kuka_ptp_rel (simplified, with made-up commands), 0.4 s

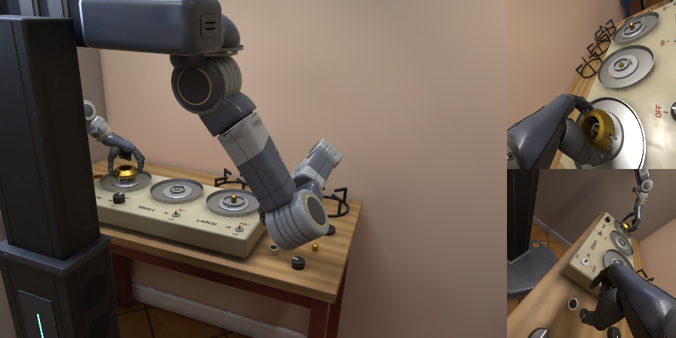R joints 88 39 -88 90 76 -91 -89, 352 -272 98, 0 0 -100, 0 100 0, 25, tips 15 19 124, 15 75 126, 6 44 74, -10 40 66, -21 39 60. L joints 78 75 -116 93 95 -32 -36, 445 291 118, 0 0 -100, -74 67 0, 74, tips 15 -1 125, 24 -91 125, 6 -91 125, -10 -43 55, -22 -42 51. Torso joints 694. Base. Camera -564 -544 637, 87 32 -37, 36 -93 3

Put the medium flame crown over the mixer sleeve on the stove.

R: GRIP(25.6)
L: PTP_REL {A1 -0.29, A2 -1.40, A3 -0.44, A4 -1.31, A5 -0.41, A6 0.44, A7 -0.87}
L: GRIP(59.5)
